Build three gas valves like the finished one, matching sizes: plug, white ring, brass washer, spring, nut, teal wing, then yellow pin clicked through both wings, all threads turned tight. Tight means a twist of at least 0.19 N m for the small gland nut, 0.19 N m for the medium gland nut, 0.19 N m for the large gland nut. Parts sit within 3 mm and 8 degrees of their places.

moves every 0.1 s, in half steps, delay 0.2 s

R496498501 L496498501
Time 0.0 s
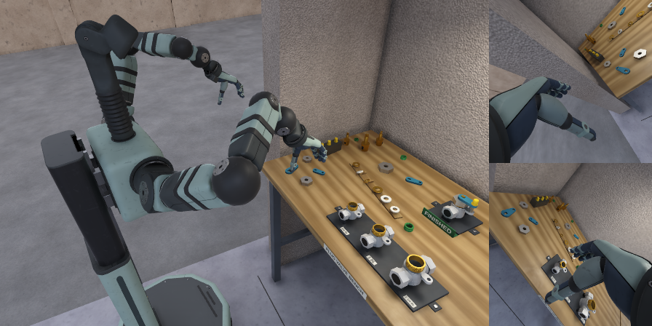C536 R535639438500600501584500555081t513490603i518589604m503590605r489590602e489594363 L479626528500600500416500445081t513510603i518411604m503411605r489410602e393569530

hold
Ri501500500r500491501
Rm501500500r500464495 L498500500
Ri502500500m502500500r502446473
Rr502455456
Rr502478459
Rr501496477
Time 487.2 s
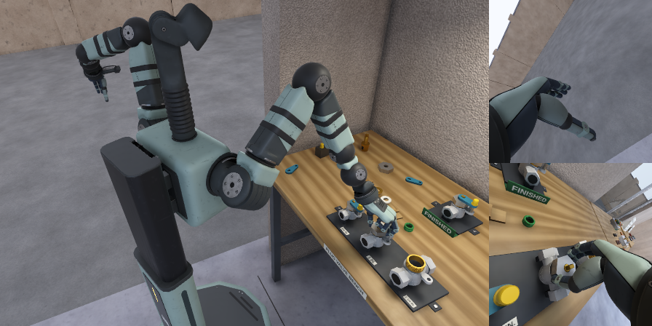C536 R587686412500600501561500421035t519514604i521562605m507562605r491536547e534576430 L349624552498600502541502409081t513510603i518411604m503411605r489410602e415556497

R497494494500608500500t498543482i497476492m497478491
R497494496500608500500
R497494496500610500500
R495494497502610500500
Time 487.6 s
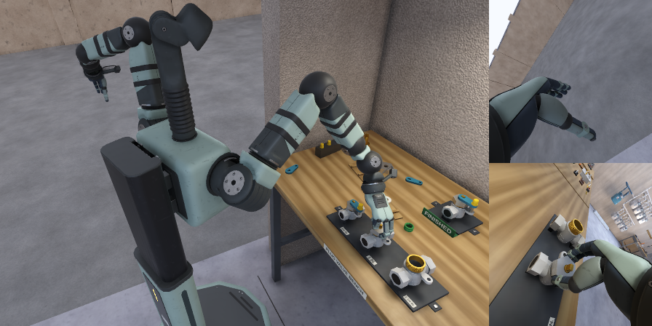C536 R587686412501600500496500400035t517513605i521561605m504561605r491536547e541584430 L350624552498600502541502409081t513510603i518411604m503411605r489410602e415556497

R493496497502608500500
R494496499502610502500
R494496501502604502500
R494496501502568502500t508544481i496480493
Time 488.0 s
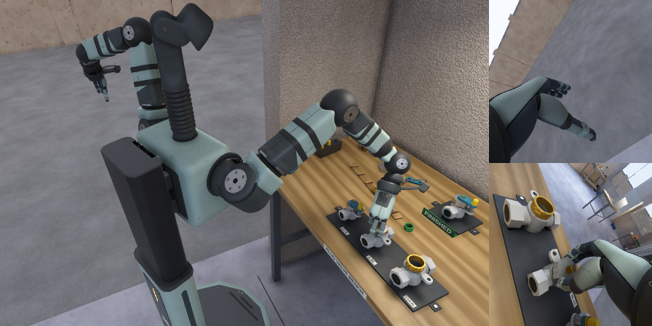C536 R588685411501600500425501434035t509513604i521559605m503562605r491536547e552592419 L350624551498600502541503409081t513510603i518411604m503411605r489410602e415556497

R494494503502528502500
R493494505500506500500t516544482m501476490
hold
Rt518544481
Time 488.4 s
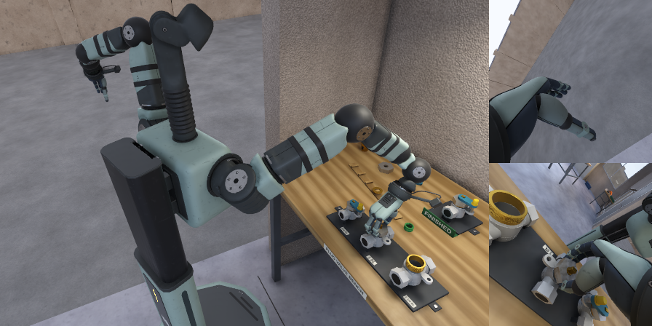C536 R588686411500600499409500459034t502514603i521558605m503563605r491536547e556595413 L350624551498600502541503409081t513510603i518411604m503411605r489410602e415556497

hold
Rt518544481i496480493
hold
Rt516538487i497484495m497480492
Rt506515498i498494498m499492498
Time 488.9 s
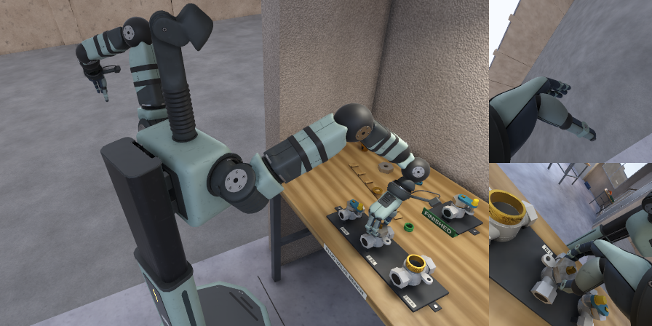C536 R587685411500600499409500459035t504513604i521559605m507563605r491536547e556595413 L350624551498600502541503409081t513510603i518411604m503411605r489410602e415556497

Rt499500500i499500500m501500500
Rt499499500i499501500m501501500
Rm501501500
Rt500501500i499500500
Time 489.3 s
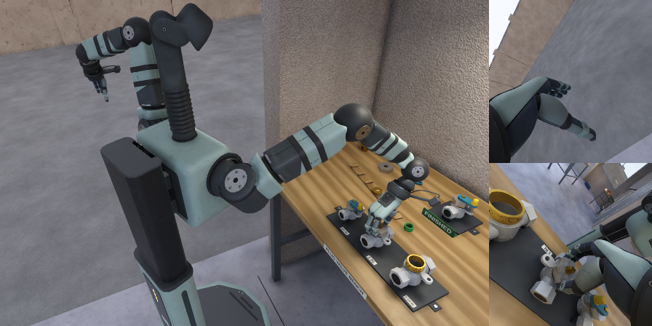C536 R587685411500600499409500459040t504510604i522561605m507564606r491536547e556595413 L349624551498600502541503409081t513510603i518411604m503411605r489410602e415556497

Rt500499500i500502500m500502500
Rt503496499i499506499m500506499r500499502
Rt507495500i499510500m499510499r500499504
Rt507495500i499512500m498511499r500498505
Rt505495501i499510500m498509500r500499505
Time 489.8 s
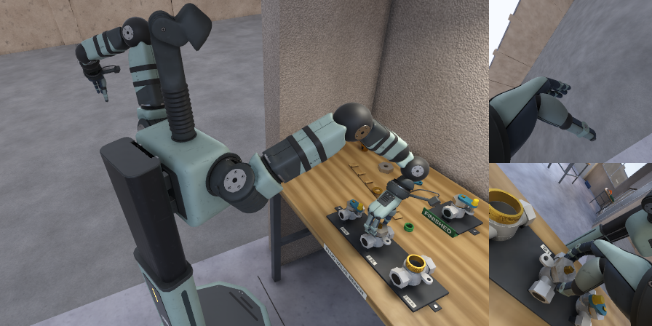C536 R587685412500600500409500459046t505508604i521565605m507568605r491535548e556595413 L349624552498600502541503409081t513510603i518411604m503411605r489410602e415556497

Rt503497501i499505500m499504500r500499504
Rt502499500m499500500r500500503
Rm500498500r500500502
R500498498t501501500m500498500
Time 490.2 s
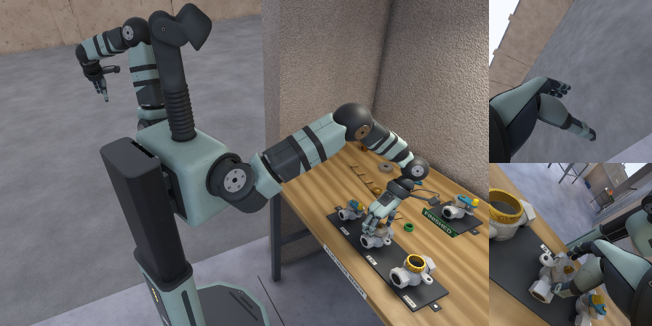C536 R587685412500600500409500459062t512502604i520576605m505578605r491534554e556595413 L349624552498600502541503409081t513510603i518411604m503411605r489410602e415556497

R498478498
R498456498m500499500
R498444498
R498444498
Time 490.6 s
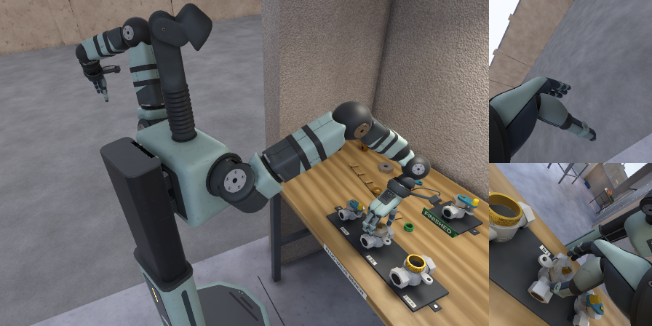C536 R587681412500600500409500459060t512503604i520576605m505576605r491534555e554592413 L350624552498600502541503409081t513510603i518411604m503411605r489410602e416556497

R498464500
R498486500
hold
hold
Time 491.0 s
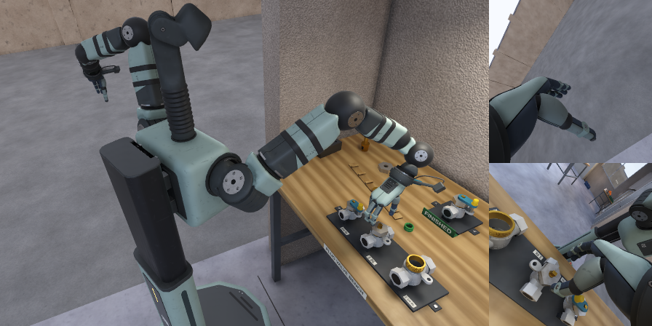C536 R587673412500600500409500459060t512503604i520576605m505576605r491534555e551588415 L349624552498600502541502409081t513510603i518411604m503411605r489410602e416556497

hold
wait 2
R499500496
R499500496
hold
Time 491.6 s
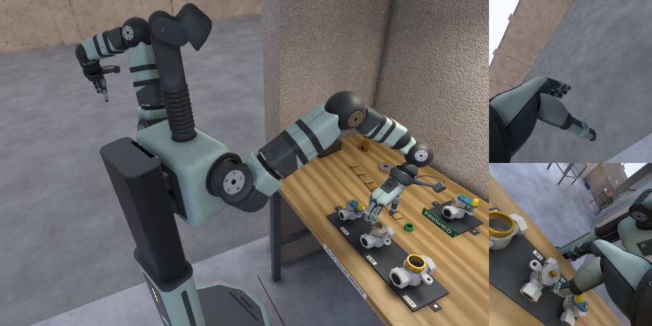C536 R587673412500600500409500459060t512503604i520576605m505576605r491534555e552588415 L349624552498600502541503409081t513510603i518411604m503411605r489410602e416556497

hold
B503499500
B511496500
B524492500
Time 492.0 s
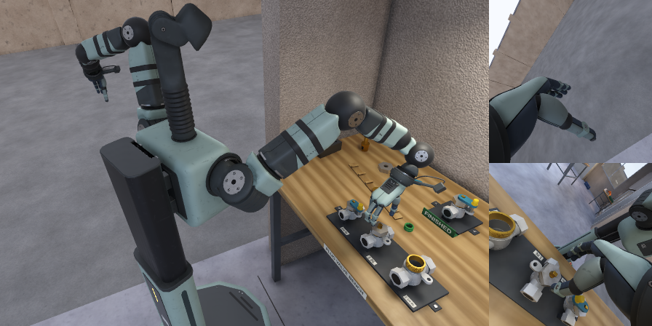C536 R587673411500600500409500459060t512503604i520576605m505576605r491534555e552588415 L349624552498600502541503409081t513510603i518411604m503411605r489410602e416556497

B536488500
B545485500
B550483500
B550483500
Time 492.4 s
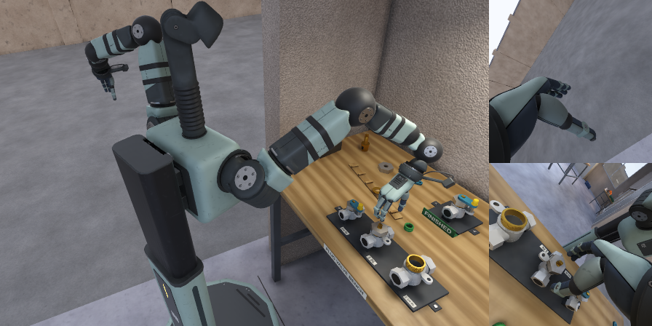C536 R603673419500600500409500459060t512503604i520576605m505576605r491534555e565588421 L365624559498600502541502409081t513510603i518411604m503411605r489410602e429556503

B546485500
B537488500
B526491500
B513495500
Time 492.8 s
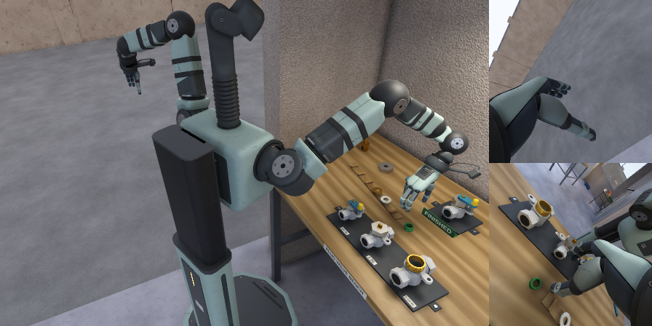C536 R621674427500600499409500459060t512503604i520576605m505576605r491534555e584588429 L384624567498600502541503409081t513510603i518411604m503411605r489410602e448556511

hold
hold
hold
hold
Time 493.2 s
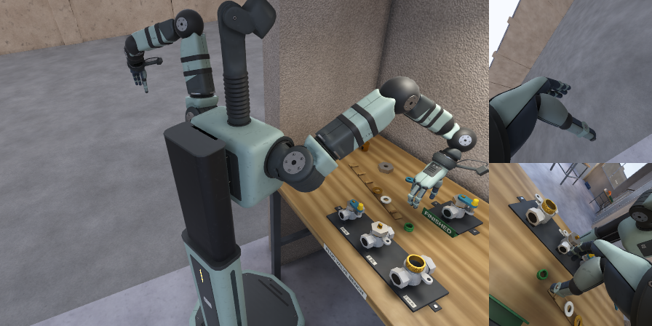C536 R622673427500600500409500459060t512503604i520576605m505576605r491534555e587587430 L384624567498600502541503409081t513510603i518411604m503411605r489410602e450556513

hold
hold
hold
hold
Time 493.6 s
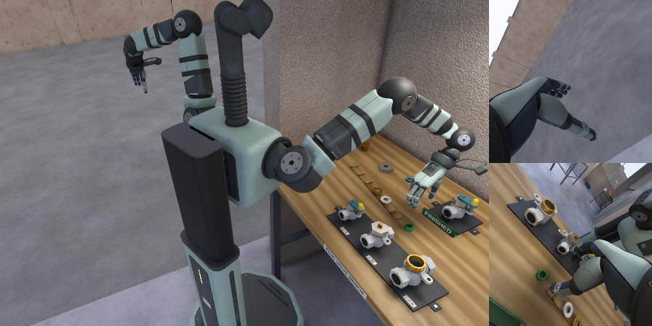C536 R623673427500600499409500459060t512503604i520576605m505576605r491534555e587588430 L385624568498600502541502409081t513510603i518411604m503411605r489410602e451556513

hold
hold
R504502510500484500500
R509506519500464500500t500502500i500498500m500498500
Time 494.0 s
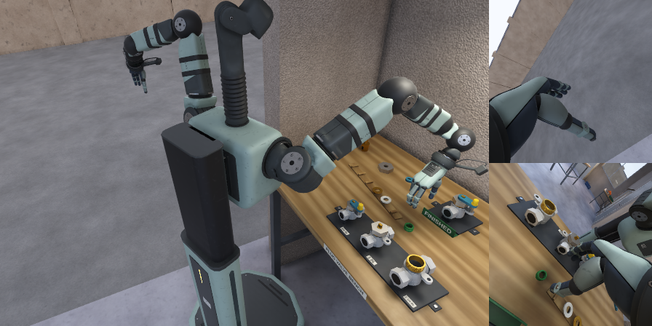C536 R622673427500600500409500459060t512503604i520576605m505576605r491534555e587588430 L385624567498600502541503409081t513510603i518411604m503411605r489410602e451556513

R511508529500448500500t500506500i500495500m500495500
R511508533500440500500t500509500i500491500m500492500
R514508534500434498500t500511500i500489500m500490500
R514510534500432498500t500504500i500498500m500498500
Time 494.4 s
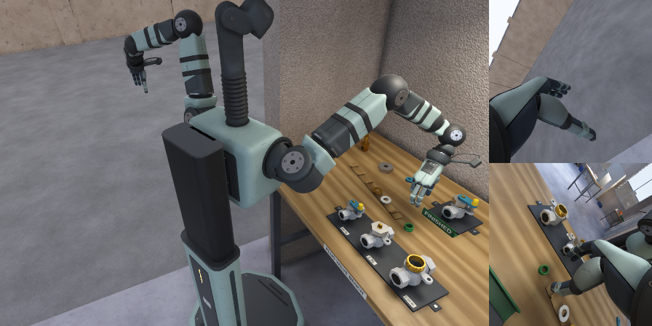C536 R625675434500600500432500426047t513510604i520569605m505570605r491534555e583589441 L385624567498600502541502409081t513510603i518411604m503411605r489410602e451556513

R514510534500432500500t501518497i499492499m500492498r500500499
R516510534500434500500t500499500i500498500m500498500r500500501
R516510534500436500500t500501500i500496500m500496500
R516512536500434500500t501509498i500494499m500494499r500500499
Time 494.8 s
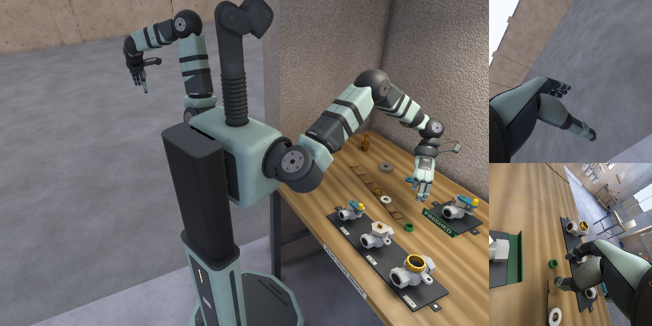C536 R628678442500600500476500403031t513519604i519563605m505563604r491534555e577589451 L385624567498600502541502409081t513510603i518411604m503411605r489410602e451556513

R516510536500434498500t500499500i500499500m500500501r501500500
R514510534500432498500t500505500i500497500m500497500
R514510534500434500500t499494501i501503501m500502501r500500501
R516512534500434500500
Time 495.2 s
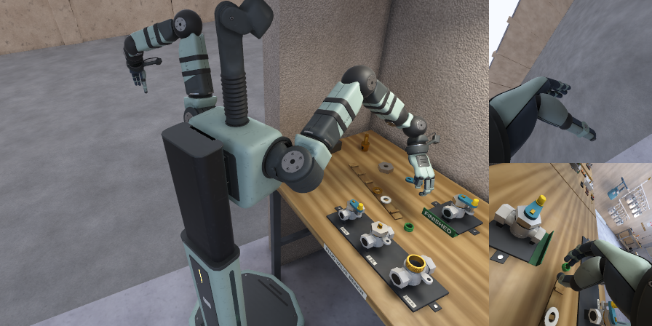C536 R631680449500600500519500402027t513521604i519560605m505561605r492534555e570588458 L385624567498600502541502409081t513510603i518411604m503411605r489410602e451556513

R517512534500434500500i500502500e475500520
R516510534500434500500
R516510534500434500500
R516512534500434500500
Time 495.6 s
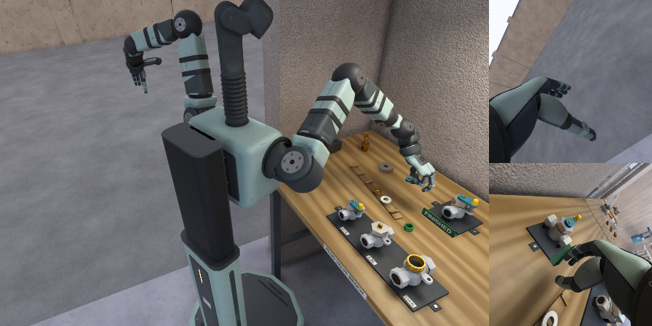C536 R634683457500600500563500423032t512517604i520562605m505562605r492534556e565588461 L385624567498600502541502409081t513510603i518411604m503411605r489410602e451556513

R516514534500432500500
R516512534500434500500
R516512534500434500500
R516514534500434500500
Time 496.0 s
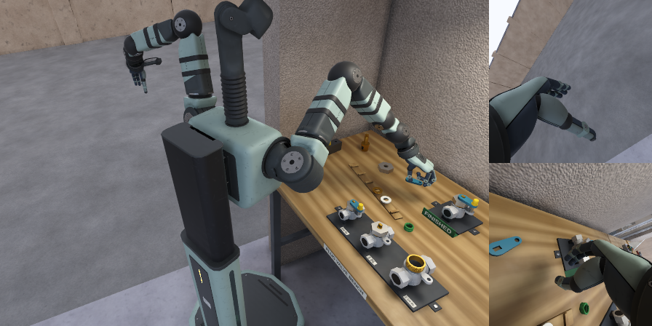C536 R638686466500600500595500468032t512517604i520562605m505562605r492534556e564587462 L385624567498600502541502409081t513510603i518411604m503411605r489410602e451556513

R516514534500434500500
R517514534500432500500
R516514534500434500500
R516514534500434500500
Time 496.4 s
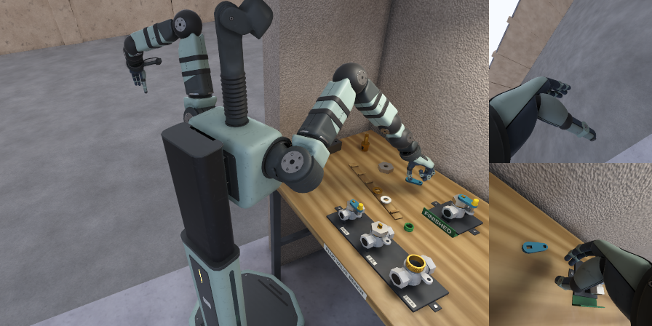C536 R640689473500600500599500511032t512517604i520562605m505562605r492534556e568588459 L385624568498600502541502409081t513510603i518411604m503411605r489410602e451556513

R516516534500432500500
R516516534500434500500e544536481
R516518534500436500500
R513518530500442500500
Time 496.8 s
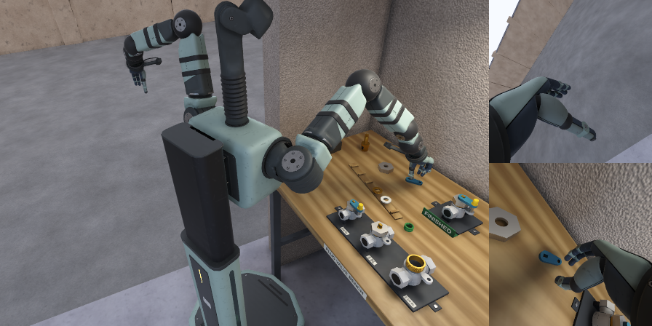C536 R644692481500600500583500556032t512517604i520562605m505562605r492534556e577593455 L385624567498600502541502409081t513510603i518411604m503411605r489410602e451556513

R509518521500458500500
R504518512500476500500
R499510504500490500500
R498502500
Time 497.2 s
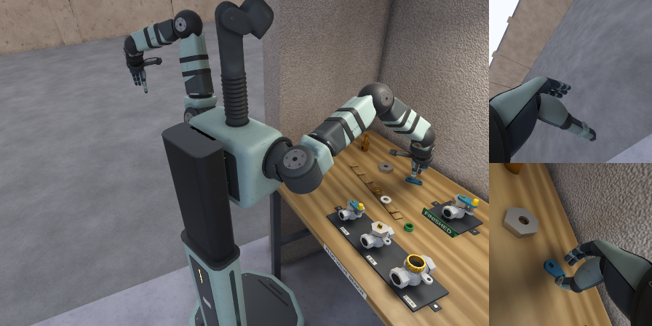C536 R646696486500600500560500580032t512517604i520562605m505562605r492534556e583601451 L385624567498600502541503409081t513510603i518411604m503411605r489410602e451556513

hold
hold
hold
hold
hold
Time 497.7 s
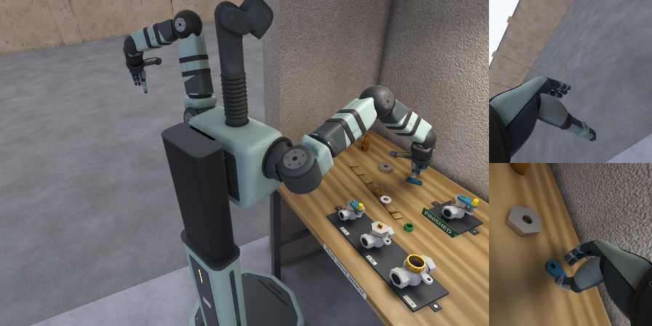C536 R646696486500600500560500580032t512517604i520562605m505562605r492534556e584602451 L385624567498600502541502409081t513510603i518411604m503411605r489410602e451556513

R500498498
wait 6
R498506502500502500500
R497514505500504500500
R497520505
R498520500
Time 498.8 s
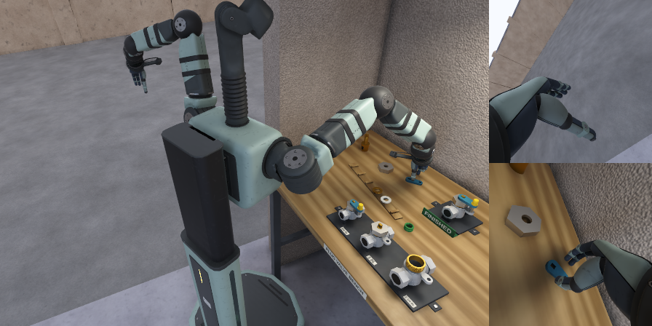C536 R646698487500600500561500579032t512517604i520562605m505562605r492534556e584603452 L385624567498600502541503409081t513510603i518411604m503411605r489410602e451556513

R500520498
R499518496t500501500i500499500m500498500
R499512496t500505500i500496500m500495500
R498506498
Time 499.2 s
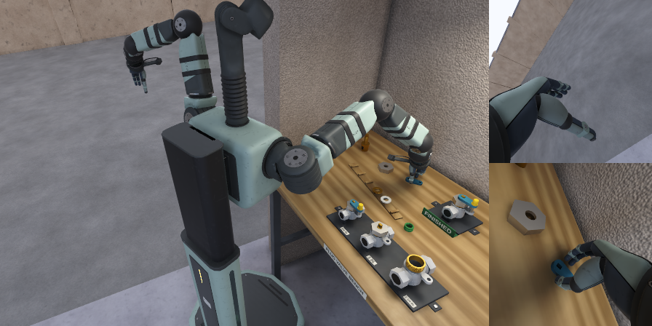C536 R646702487500600500562500579032t512517604i520562605m505562605r492534556e585606452 L385624567498600502541502409081t513510603i518411604m503411605r489410602e451556513

R498504498i500496500m500495500
Rt500504500i500495500m500495500
Rt501504500m500495500
Rt501504500i500495500m500495500
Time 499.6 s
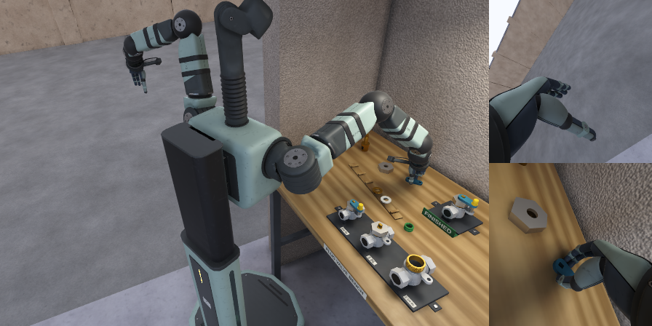C536 R645703487500600500562500579023t512520604i520557605m505555605r492534556e585606452 L384624567498600502541502409081t513510603i518411604m503411605r489410602e451556513

Rt501500500i500495500m500501500
Ri500495500m500501500
R499502496t501507499i500498500m500497499r500500499
R497502496t501513497i499497498m500493498r500500498
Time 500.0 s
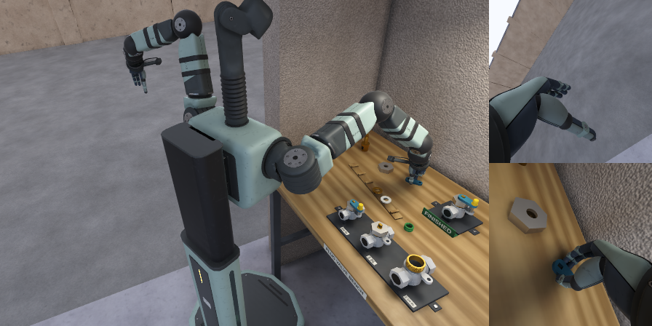C536 R646702488500600500562500579022t512519605i520554606m505555606r492534556e585606452 L385624567498600502541502409081t513510603i518411604m503411605r489410602e451556513

Rt502518496i499494498m500491497
Rt501516496m500493497r500500497
Ri499493498m499492497
R500498498r500500498
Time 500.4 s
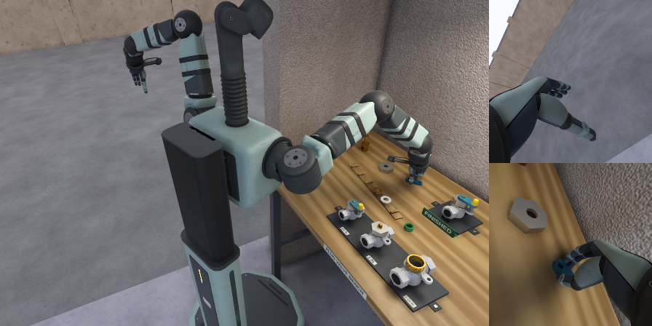C536 R645703487500600500562500579019t512522605i520554605m506553605r492534553e585606452 L385624567498600502541502409081t513510603i518411604m503411605r489410602e451556513

R500492498r500500498
R500474498
R498456498r500500498
R497444496
R497446496r500501498
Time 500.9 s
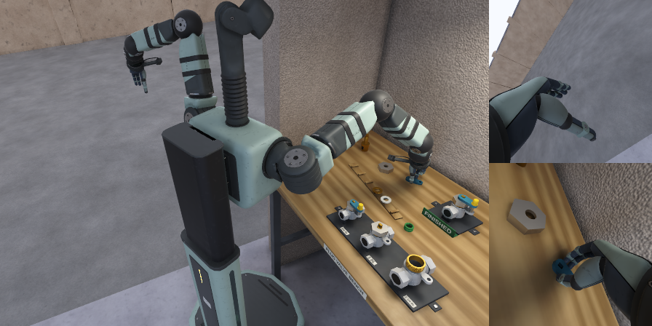C536 R646698487500600500562500579019t512522605i520554605m505553605r492534551e584602452 L385624567498600502541503409081t513510603i518411604m503411605r489410602e451556513

R498464498
hold
Rr500501498
hold
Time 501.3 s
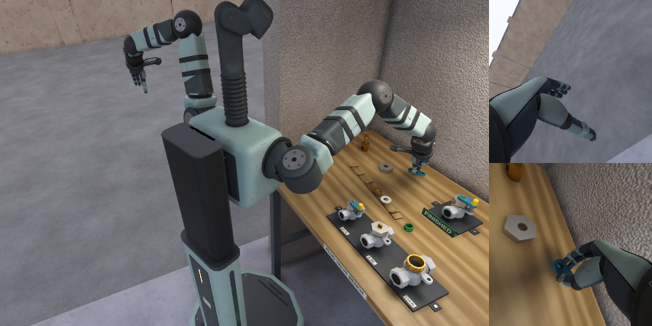C536 R645691487500600500562500579019t512522605i520554605m505553605r492535549e582597451 L385624567498600502541502409081t513510603i518411604m503411605r489410602e451556513

B500501500
B499508500
B497522500
B495537500
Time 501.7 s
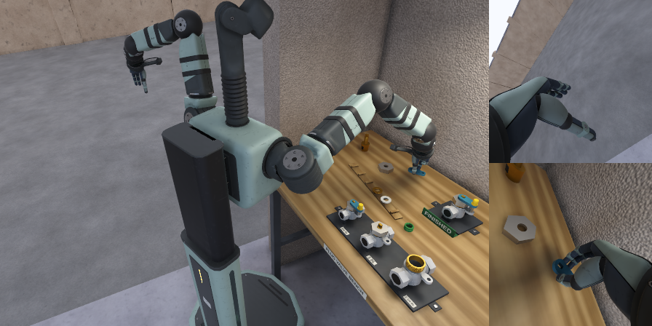C536 R645691487500600500562500579019t512522605i520554605m505553605r492536547e581597452 L385624567498600502541503409081t513510603i518411604m503411605r489410602e450556513

B494547500
B494550500
B494547500
B495537499
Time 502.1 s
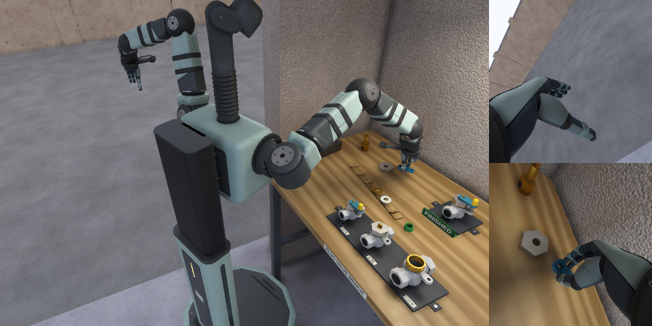C536 R630690500500600500561500579019t512522605i520554605m505553605r492536547e567597464 L369625580498600502541502409081t513510603i518411604m503411605r489410602e436556525

B497522499
R508502489502500502500
hold
hold
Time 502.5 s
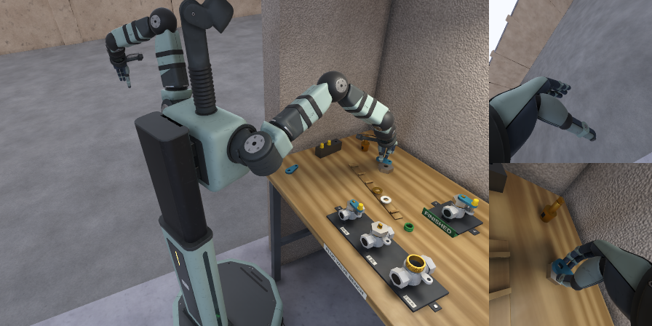C536 R622690507500600500562500579019t512522605i520554605m505553605r492536547e559598470 L361625588498600502541502409081t513510603i518411604m503411605r489410602e429556532

hold
hold
hold
Rt500515496r500501500
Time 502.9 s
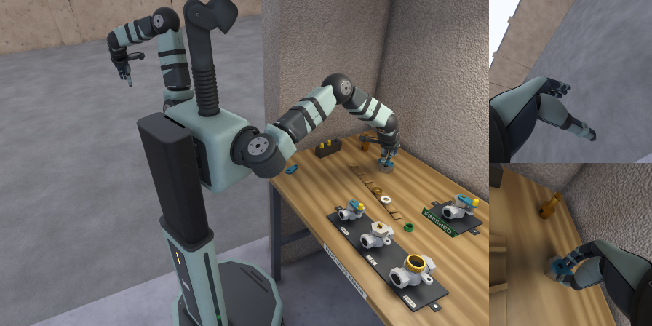C536 R624691506500600500562500579019t512522605i520554605m505553605r492536547e559597470 L363624586498600502541503409081t513510603i518411604m503411605r489410602e428556532

hold
hold
hold
R490492473500504500500
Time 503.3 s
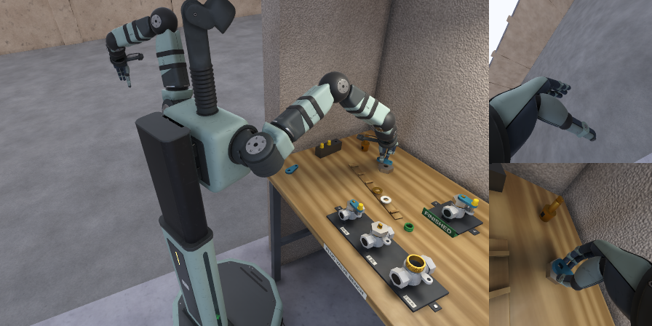C536 R623691506500600500562500579019t512522605i519554605m505553605r492536547e559597470 L362624587498600502541502409081t513510603i518411604m503411605r489410602e428556532

R479484447500506500500
R469476420500510500500
R462472403500514500500
R461472393500514500500
